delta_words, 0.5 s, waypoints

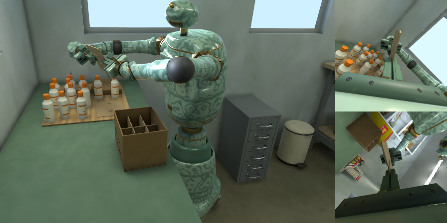R -341 311 1240, 70 1 -71, 62 -50 60, 2. L -280 310 1177, -70 -1 71, 62 -50 60, 2. Base. Camera 617, 2 43 90, 100 -4 0

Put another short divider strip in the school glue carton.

R away 1 open 21 L right 0 close 2 B500500499
